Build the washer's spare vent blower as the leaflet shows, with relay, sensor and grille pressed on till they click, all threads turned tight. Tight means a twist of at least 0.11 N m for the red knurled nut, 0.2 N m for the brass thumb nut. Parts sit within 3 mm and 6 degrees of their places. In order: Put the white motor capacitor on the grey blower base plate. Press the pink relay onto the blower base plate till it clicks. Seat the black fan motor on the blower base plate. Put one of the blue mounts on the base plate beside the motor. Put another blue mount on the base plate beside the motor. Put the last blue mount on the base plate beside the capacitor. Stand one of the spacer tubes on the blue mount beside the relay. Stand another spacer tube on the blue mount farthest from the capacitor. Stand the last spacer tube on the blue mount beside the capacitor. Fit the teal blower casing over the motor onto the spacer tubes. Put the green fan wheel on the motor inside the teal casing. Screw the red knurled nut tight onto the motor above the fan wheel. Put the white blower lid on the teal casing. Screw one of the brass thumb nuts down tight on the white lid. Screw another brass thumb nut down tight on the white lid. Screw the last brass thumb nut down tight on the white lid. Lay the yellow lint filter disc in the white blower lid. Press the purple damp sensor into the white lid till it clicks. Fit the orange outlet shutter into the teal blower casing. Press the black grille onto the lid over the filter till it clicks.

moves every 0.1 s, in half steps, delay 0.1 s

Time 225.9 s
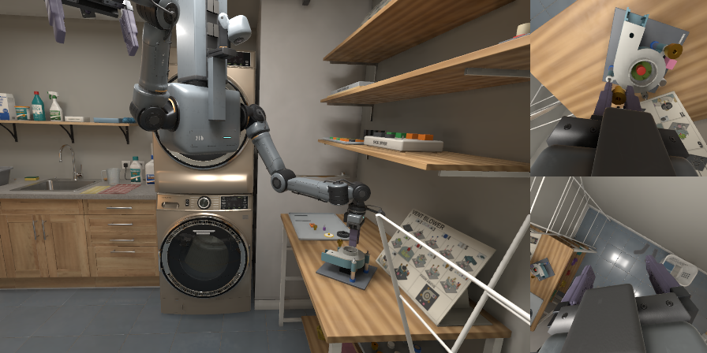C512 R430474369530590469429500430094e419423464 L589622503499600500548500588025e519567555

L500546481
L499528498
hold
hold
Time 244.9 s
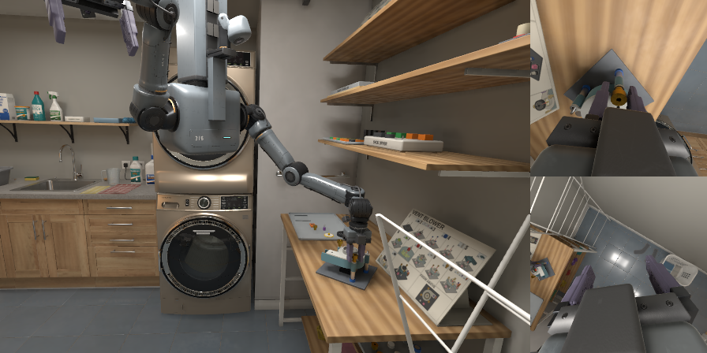C512 R430473369530590469429500430094e418423464 L590635499500600500402500481034e533559558

L500500500500386500500
L500500500502386499500
L500500500502386499500
L499500498500388500500
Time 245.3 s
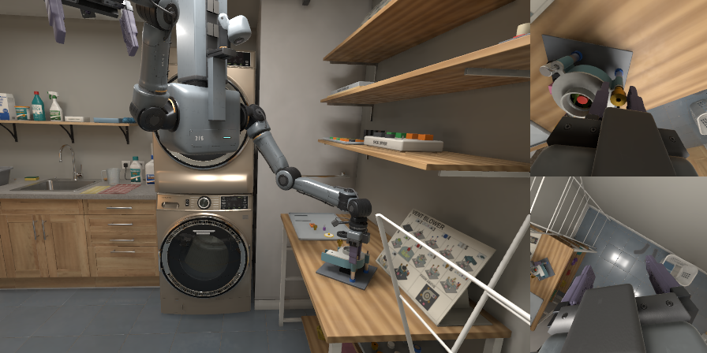C512 R430474369530590469429500430094e418423464 L589635499500600500461500408034e524566557

L500500500499388498500
L502500499501386497500
L500500500500386500500
L502498499500386500500
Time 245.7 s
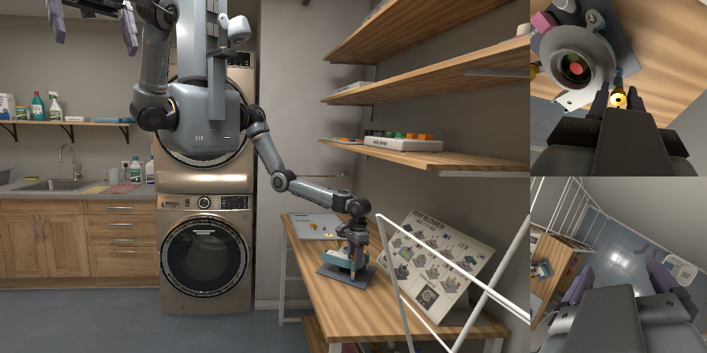C512 R430474369530590469429500430094e418423464 L589635499500600500536500407034e520567555

L500500500500386500500
L499500498502386499500
L500500500502388499500
L501500502500386500500
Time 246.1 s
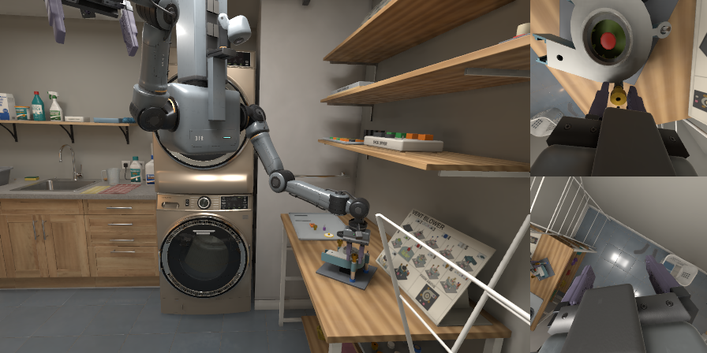C512 R430474369530590469429500430094e418423464 L589635499500600500594500467034e518567552

L500500500500386500500
L502500499502386499500
L500500500502386499500e505480471
L500500500500386500500
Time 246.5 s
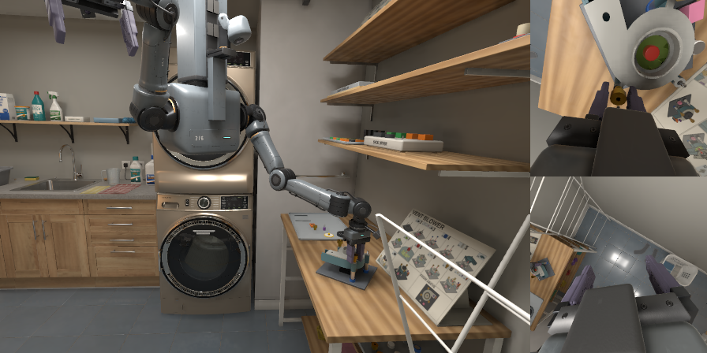C512 R430473369530590469429500430094e418423464 L589635499500600500586500551034e518564545

L501500502500396500500
L499498498501436502500
L498500501501478502500
hold
